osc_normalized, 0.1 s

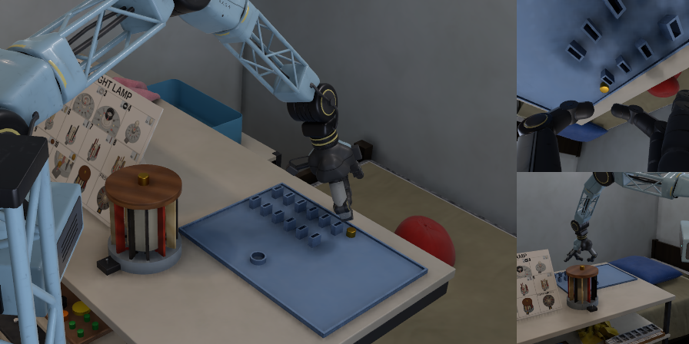R 727 -569 80, -1 -37 -93, 100 -4 1, 26, tips 0 -26 158, 30 122 160, 0 23 161, -30 123 158. Base. Camera -799 -397 1053, 86 2 -51, 5 -100 5

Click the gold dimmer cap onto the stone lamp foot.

[0.001, -0.027, -0.051, 0.000, 0.000, 0.000, 0.67, 0.000, 0.000, 0.000, 0.000, -0.011, 0.004, 0.000, 0.000, 0.000, 0.000, 0.000, 0.000, 0.000, 0.000, 0.000]
